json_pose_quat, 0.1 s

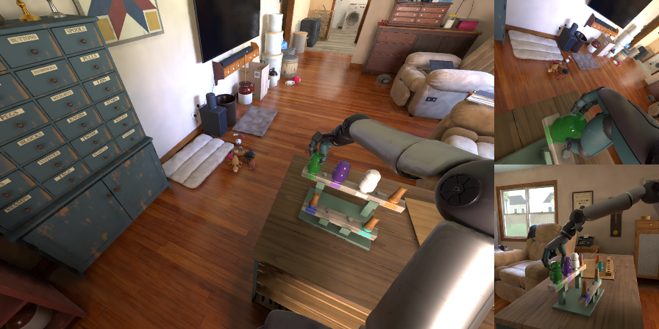R 660 172 225, 0 -1 -100, 81 59 -1, 41, tips 12 16 124, 24 71 125, 6 73 126, -10 42 57, -22 41 51. Base. Camera 18 188 735, 66 30 -69, 41 -91 0
{"arm": {"position": [0.660, 0.172, 0.225], "rotation": [0.000, -0.455, -0.891, 0.005], "gripper": 0.041, "thumb": [0.012, 0.016, 0.124], "index": [0.024, 0.071, 0.125], "middle": [0.006, 0.073, 0.126], "ring": [-0.010, 0.042, 0.057], "little": [-0.022, 0.041, 0.051]}, "base": [0.000, 0.000, 0.000]}

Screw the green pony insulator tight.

{"arm": {"position": [0.660, 0.172, 0.226], "rotation": [-0.003, -0.571, -0.821, 0.003], "gripper": 0.026, "thumb": [0.019, 0.043, 0.118], "index": [0.022, 0.059, 0.122], "middle": [0.006, 0.058, 0.121], "ring": [-0.011, 0.042, 0.056], "little": [-0.021, 0.042, 0.051]}}
